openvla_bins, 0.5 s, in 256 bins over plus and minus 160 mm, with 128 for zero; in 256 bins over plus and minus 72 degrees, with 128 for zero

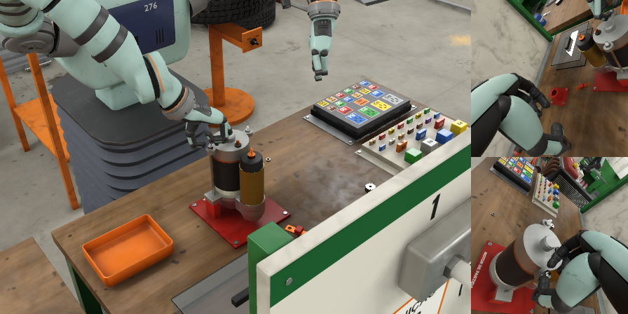R -49 -19 1051, 3 79 61, 97 -17 16, 7, tips 15 25 90, 15 53 92, 6 37 62. L 168 -167 1119, 3 80 60, 3 -60 80, 15, tips 14 -20 91, 14 -59 92, 6 -37 62. Base. Camera 795, -3 -80 -60

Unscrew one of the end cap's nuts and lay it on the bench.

128 128 127 131 210 189 24 128 128 128 128 128 128 128 128 128 129 128 128 128 128 128 50 128 128 128 128 128 128 128 128 128 128 128 128
